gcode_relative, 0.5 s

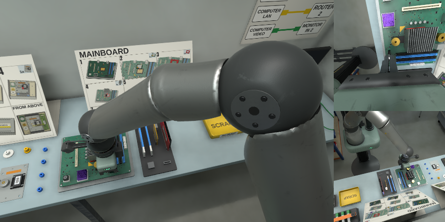R 420 326 61, 0 0 -100, 100 0 0, 2. Base. Camera 135 258 668, 60 -20 -78, -24 -97 6

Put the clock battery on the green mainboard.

G91 G1 X0.0 Y0.1 Z-4.6 A0.0 B0.0 C0.0 S0.0
